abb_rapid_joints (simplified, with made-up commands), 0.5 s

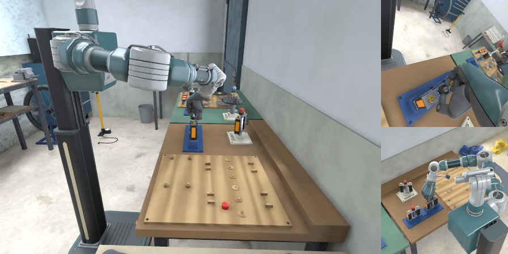R joints 87 33 -98 94 122 -66 -75, 456 10 114, 0 0 -100, -58 82 -1, 10, tips 17 29 107, 18 64 108, 7 43 74, -10 40 66, -21 39 59. Torso joints 738. Base. Camera 498 -869 440, -6 92 -38, 100 7 1
MoveAbsJ [86.6,32.7,-98.4,93.7,121.9,-66.3,-74.5], v10, fine, tool0;
g_MoveTo 9.6;
Set_thumb [17.1,28.9,107.1];
Set_index [18.1,63.6,108.2];
Set_middle [6.5,43.2,74.5];
Set_ring [-10.1,40.0,65.7];
Set_little [-21.5,39.4,59.4];
Set_torso [737.6];
Set_base [0.0,0.0,0.0];

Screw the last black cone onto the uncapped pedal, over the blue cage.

MoveAbsJ [98.7,40.5,-114.4,112.3,97.3,-34.2,-13.3], v150, fine, tool0;
g_MoveTo 0.0;
Set_thumb [18.1,37.4,102.3];
Set_index [19.9,53.0,102.9];
Set_middle [6.5,43.2,71.5];
Set_ring [-10.0,40.0,62.7];
Set_little [-20.5,39.4,56.4];
Set_torso [735.6];
